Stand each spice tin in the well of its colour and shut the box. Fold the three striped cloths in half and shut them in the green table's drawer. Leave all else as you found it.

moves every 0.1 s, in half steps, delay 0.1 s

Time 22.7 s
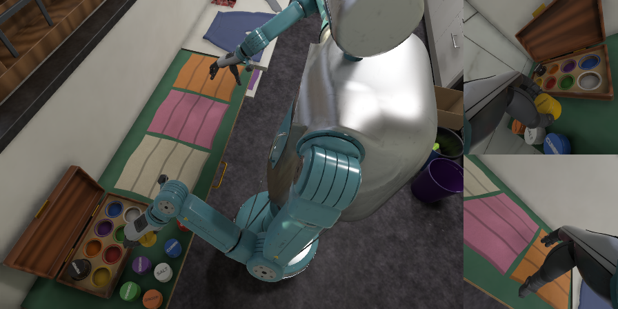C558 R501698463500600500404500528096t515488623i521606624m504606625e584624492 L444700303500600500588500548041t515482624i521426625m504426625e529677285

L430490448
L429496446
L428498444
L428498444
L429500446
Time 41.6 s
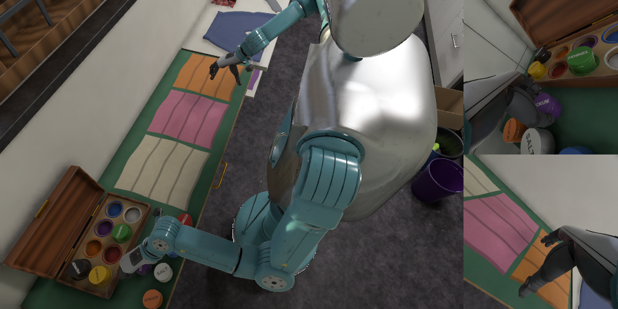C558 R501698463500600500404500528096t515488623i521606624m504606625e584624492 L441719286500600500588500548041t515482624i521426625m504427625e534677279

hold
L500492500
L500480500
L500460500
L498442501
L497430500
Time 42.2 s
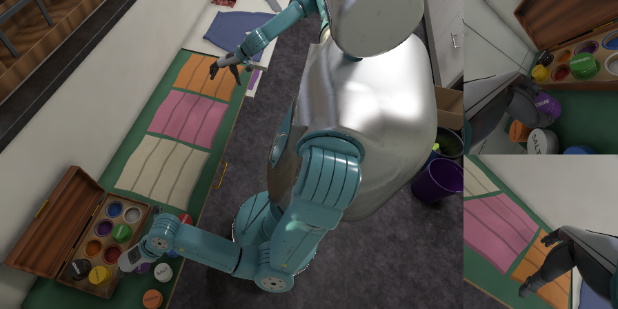C558 R501698463500600500404500528096t515488623i521606624m504606625e584624492 L441713287500600500588500548040t515482624i521426625m504427625e533677279

L492424503
L474438519
L455458537
L442480546
L436492551
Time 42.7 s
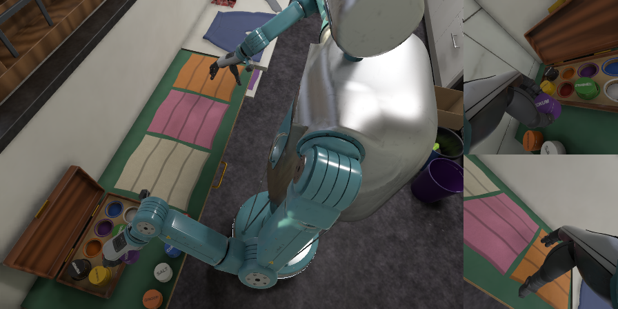C558 R501698463500600500404500528096t515488623i521606624m504606625e584624492 L435698292500600500588500548040t515482624i521426625m504427625e523675281

L436498551
L436498551
L436498551
L434498552
L436502551
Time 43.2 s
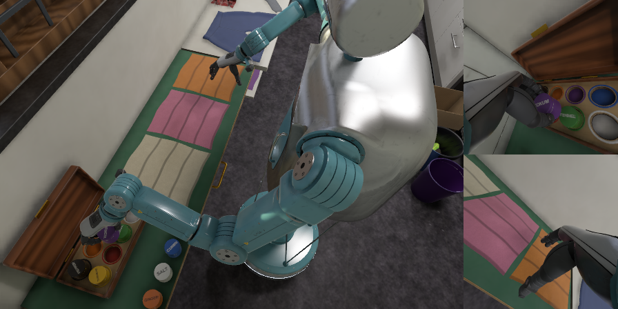C558 R501698463500600500404500528096t515488623i521606624m504606625e584624492 L415697307501600500588499548040t515482624i521426625m504427625e504668295

L441510547
L457532535
L474550519
L490554507
L498544501
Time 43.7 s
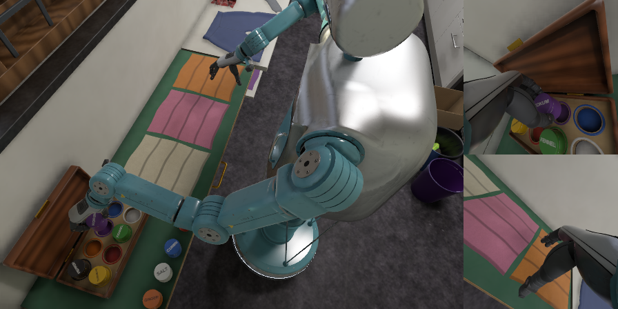C558 R501698463500600500404500528096t515488623i521606624m504606625e584624492 L405705315501600500588499548040t515482624i521426625m504427625e496663303

L502532499
L502520499
hold
hold
hold
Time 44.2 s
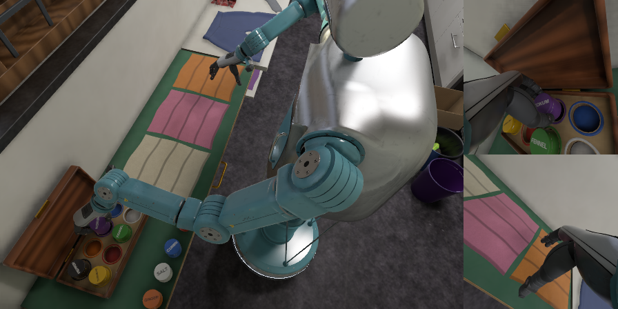C558 R501698463500600500404500528096t515488623i521606624m504606625e584624492 L406711315500600500588500548040t515482624i521426625m504427625e497664304

L500502500
L500506500
L500510500
L500512500
L501512502e500500493
L501510502t502483497e497498490
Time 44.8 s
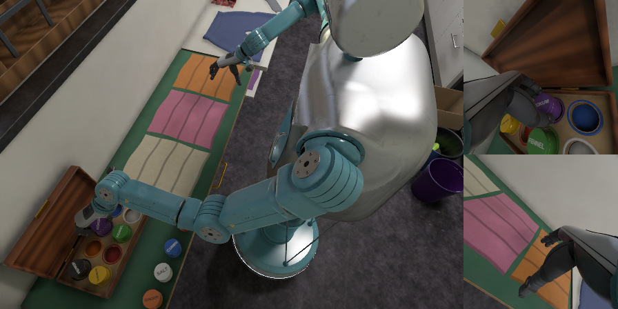C558 R501698463500600500404500528096t515488623i521606624m504606625e584625492 L406713315500600500588500548040t515482624i521426625m504427625e497664303

L499510498e497496490
L499510498e496496491
L500510500e498498494
L500510500e500500497
L500510500
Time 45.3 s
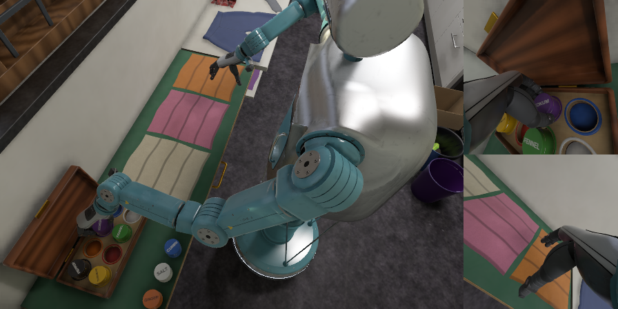C558 R501698463500600500404500528096t515488623i521606624m504606625e584625492 L406716315500600500588500548040t516482624i521426625m504427625e496663302

L500510500
L500510500
L500500500
hold
hold
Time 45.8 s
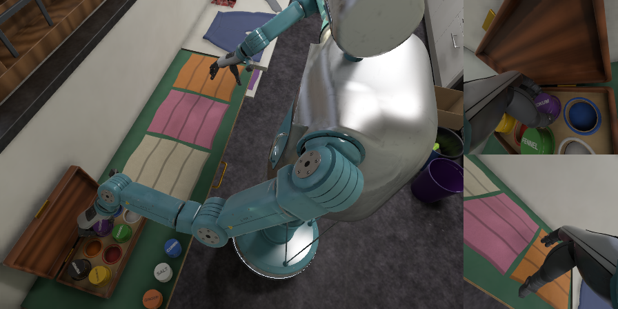C558 R501698463500600500404500528096t515488623i521606624m504606625e584625492 L405717315500600500588500548040t516482624i521426625m504427625e496663302

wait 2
L500500500
Lt501491499i500506499m500503499
Lt500499500i500501500m500501500
Lt500501500i500499500m500499500
Lt500501500i500498500m500498500
Lt500502500i500498500m500498500
Lt500502500i500497500m500497500
Lt500507500i500493500m500491500
Lt500507500i500492500m500490500
hold
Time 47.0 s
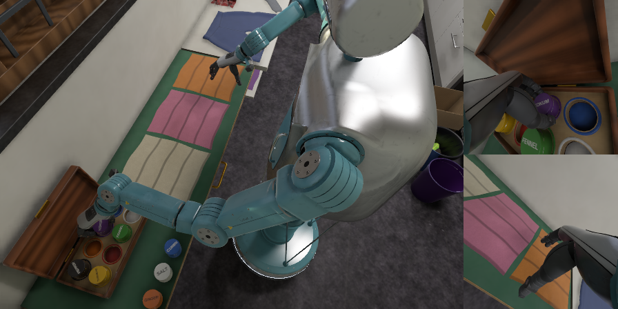C558 R501698463500600500404500528096t515488623i521606624m504606625e584625492 L406717315500600500588500548051t516487625i521421626m504421625e496663302

hold
hold
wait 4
L500498500
L499496498
L499494498
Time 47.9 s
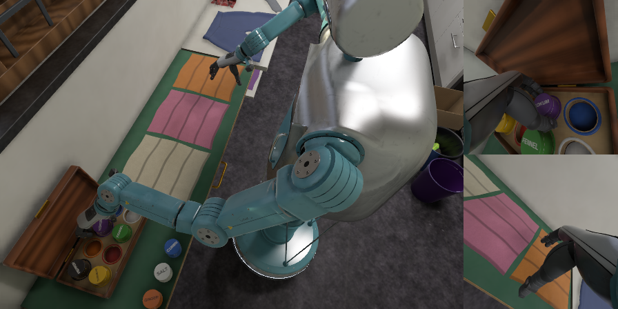C558 R501698463500600500404500528096t515488623i521606624m504606625e584625492 L405716315500600500588500548062t516492625i521415626m504414625e496663302

L500490500
L500484500
L502474499
L502454499
L510444490
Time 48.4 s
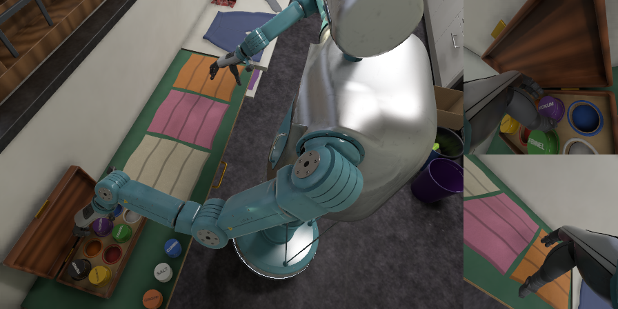C558 R501698463500600500404500528096t515488623i521606624m504606625e584625492 L406710315500600500588500548062t516492625i521415626m504414625e496663300

L527448472
L543464455
L552484443
L556496438
L559500438
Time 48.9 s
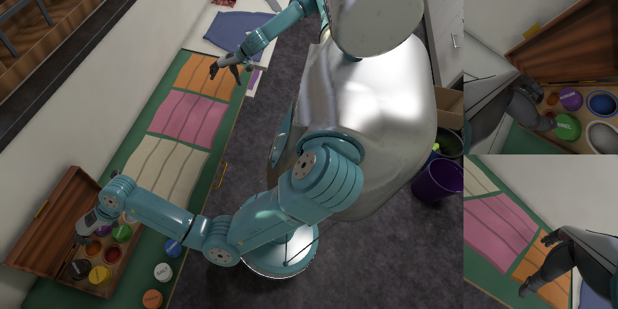C558 R501698463500600500404500528096t515488623i521606624m504606625e584625492 L417702303500600500588500548062t516492625i521415626m504414625e506669289

L560500437
L560502437
L559502438e558504441
L559502438
L559500435
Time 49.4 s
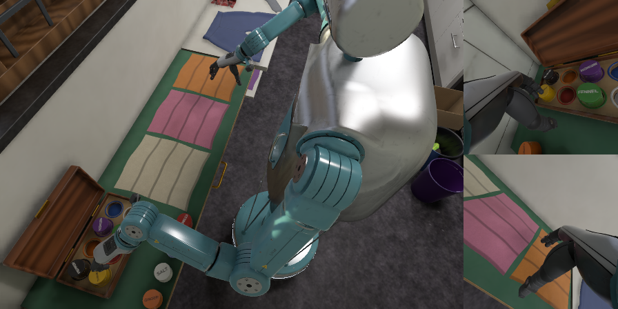C558 R501698463500600500404500528096t515488623i521606624m504606625e584624492 L431702288499600500588500548062t516492625i521415626m504414625e518671277

L559500435
L559500438
L559500438
L555510441
L549528448
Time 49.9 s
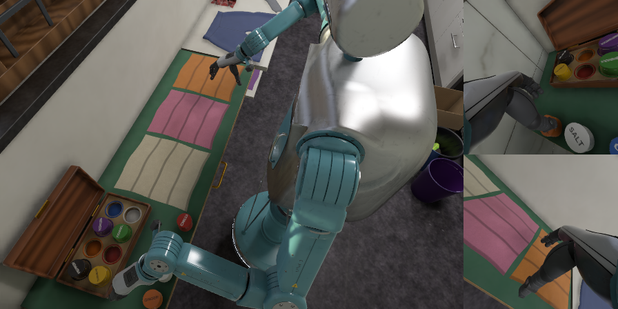C558 R501698463500600500404500528096t515488623i521606624m504606625e584624492 L448702269500600500588500548062t516492625i521415626m504414625e540669262

L535546461
L517556480
L504556495
L501548502
L501536502
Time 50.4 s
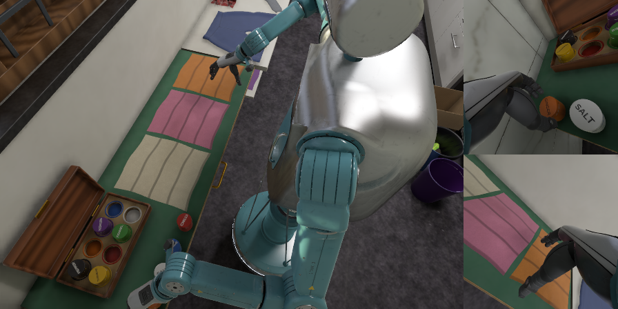C558 R501698463500600500404500528096t515488623i521606624m504606625e584624492 L453714264500600500588500548062t516492625i521415626m504414625e547670262

L500524500
L498512501
L500504500
hold
hold
hold
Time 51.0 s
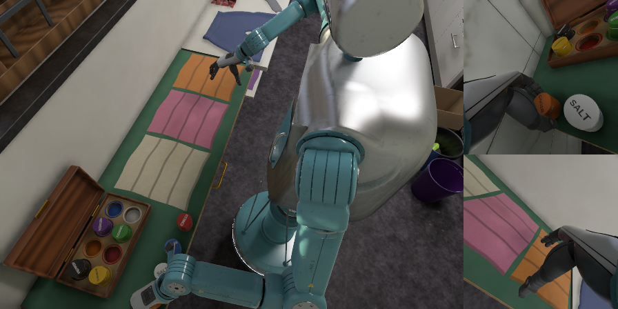C558 R501698463500600500404500528096t515488623i521606624m504606625e584624492 L453719264500600500588500548062t516492625i521415626m504414625e547671264

Lt500495500i500505500m500505500
hold
Lt500495500m500505500
Lt499496500i500505500m500505500
Lt499496500i500505500m500505500
Lt500496500i500505500m500505500
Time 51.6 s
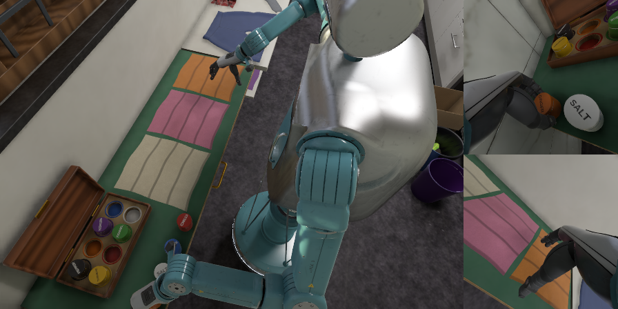C558 R501698463500600500404500528096t515488623i521606624m504606625e584625492 L453719264500600500588500548048t515485625i521422626m504422625e547671264

Lt500496500i500502500m500505500
Lt500496500i500499500m500505500
Lt500501500i500499500m500502500
Lt500495499i500505499
Lt501488498i500509499m501503499
Lt501483497i499511498m501505498
hold
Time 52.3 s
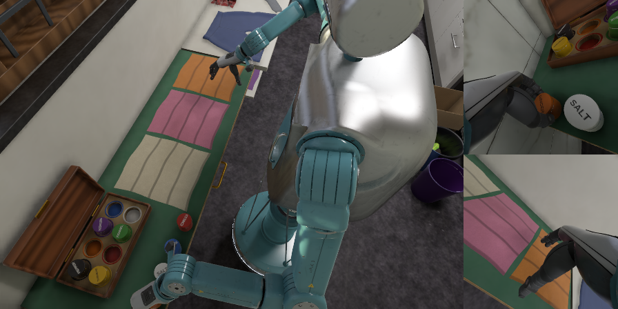C558 R501698463500600500404500528096t515488623i521606624m504606625e584625492 L453719264500600500588500548041t515482624i522425625m504426626e547671264

Lt501483497i499511498m500506498
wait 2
L500490500
L500478500
L500458500e495490484
L498440501e491488479
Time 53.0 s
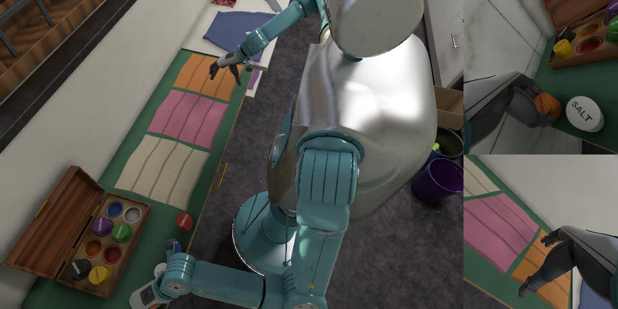C558 R501698463500600500404500528096t515488623i521606624m504606625e584625492 L453714264500600500588500548040t515482624i521425625m504427625e547670263

L495424504e483488480
L487420510e471488485
L463440523e446494498
L439466539e425502514
L428486547e418504527
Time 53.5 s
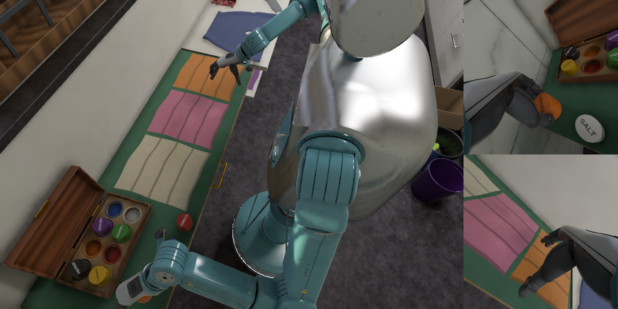C558 R502698463500600500404500528096t515488623i521606624m504606625e584625492 L446698269500600500588500548040t515482624i521425625m504427625e536668261

L426496551e419504536
L424498552e421502542
L423498551e425498544
L425498550e428492547
L426498551e432488549
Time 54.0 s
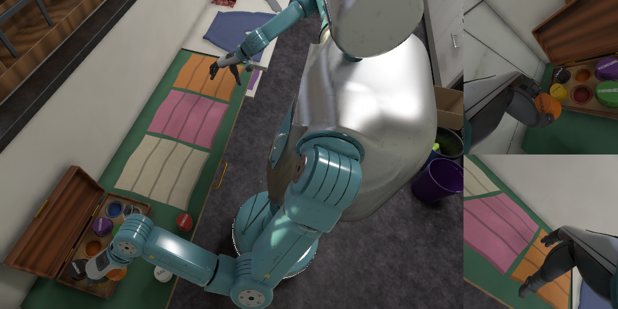C558 R501698463500600500404500528096t515488623i521606624m504606625e584625492 L425697282501600500588500548040t515482624i521425625m504427625e514668272

L426498551
L426498551
L426500551
L427506550
L445528537
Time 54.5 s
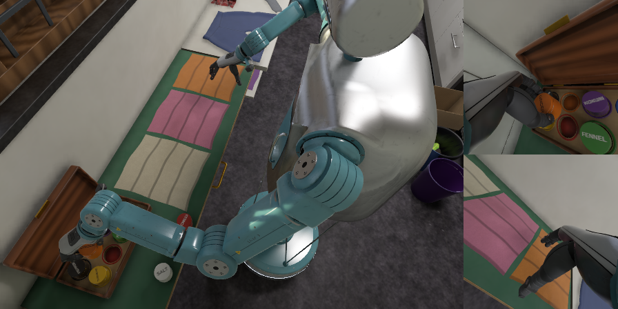C558 R501698463500600500404500528096t515488623i521606624m504606625e584625492 L405698296501600500588499548040t515482624i521425625m504427625e496661287

L467550523
L486556511
L497548502
L502534499
L502522499
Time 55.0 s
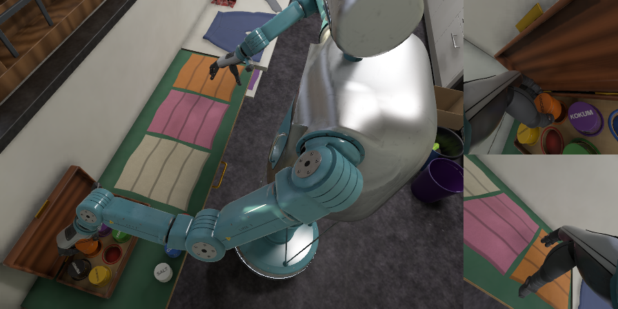C558 R501698463500600500404500528096t515488623i521606624m504606625e584625492 L401709299500600500588500548040t515482624i521425625m504427625e494660293

L500512500
hold
hold
hold
L502502499
L502506499
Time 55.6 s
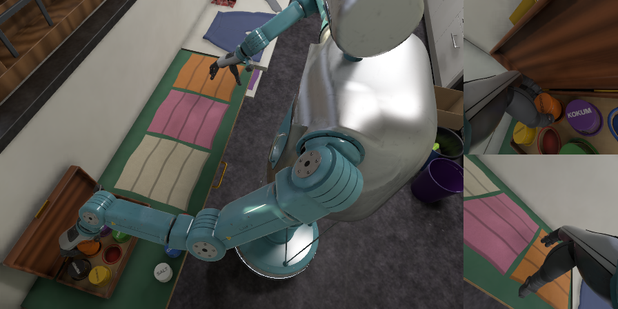C558 R501698463500600500404500528096t515488623i521606624m504606625e584624492 L401711299500600500588500548040t515482624i521425625m504427625e494660293

L500508500
L500510500
L500510500
L500510500
L500510500
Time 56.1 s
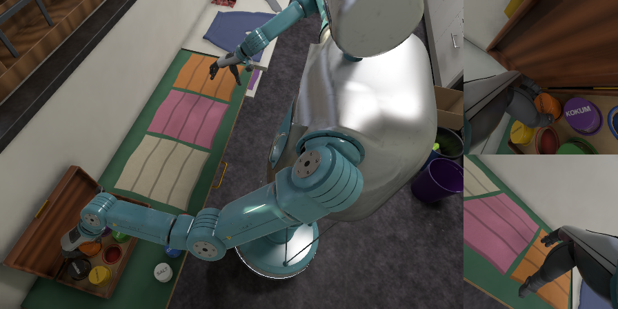C558 R501698463500600500404500528096t515488623i521606624m504606625e584624492 L401713299500600500588500548040t515482624i521425625m504427625e494660294

L500510500
L500510500
L500510500
L500510500
L500510500
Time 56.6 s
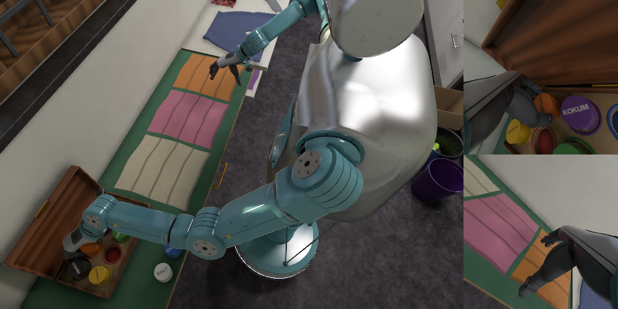C558 R501698463500600500404500528096t515488623i521606624m504606625e584625492 L401717299500600500588500548040t515482624i521425625m504427625e494660294

L500508500
L500500500
hold
hold
hold
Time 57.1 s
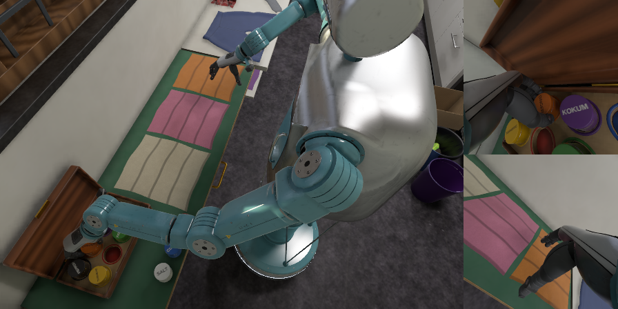C558 R501698463500600500404500528096t515488623i521606624m504606625e584625492 L401717299500600500588500548040t515482624i521425625m504427625e494660294

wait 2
Lt502484497m500505499
Lt501492499i500505499m500502499
Lt499500500i500499500m501500500
Lt500501500m500499500
Lt500502500i500499500m500498500
Lt500502500i500498500m500498500
L501500502t500503500i500497500m500497500
Lt500508500i500491500m500491500
Lm500491500
Li500495500
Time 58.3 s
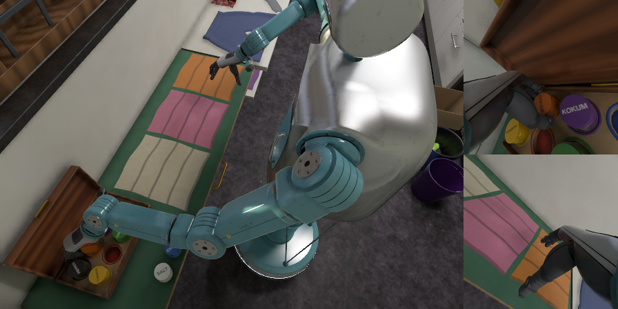C558 R501698463500600500404500528096t515488623i521606624m504606625e584625492 L401717299500600500588500548052t515487624i521420625m504421625e494661294

hold
hold
Lt501500500
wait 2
L499498498
hold
L500496500
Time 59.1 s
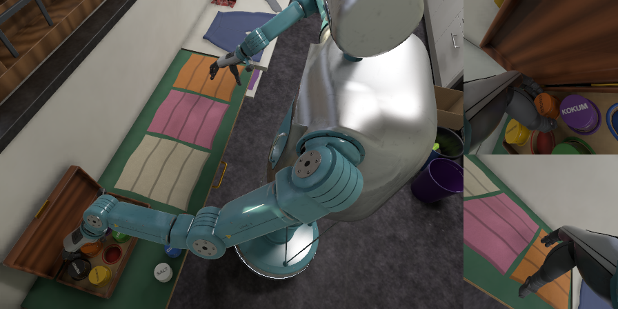C558 R501698463500600500404500528096t515488623i521606624m504606625e584625492 L401717299500600500588500548062t515492624i521415625m504415625e494660294

L500494500
L500490500
L500484500
L500468500
L502448499
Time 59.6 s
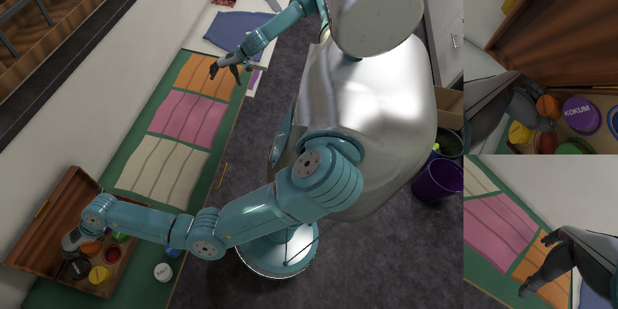C558 R501698463500600500404500528096t515488623i521606624m504606625e584625492 L401713299500600500588500548062t515492624i521415625m504415625e494660294

L520444500
L547452502
L568470501
L581486501
L588498501
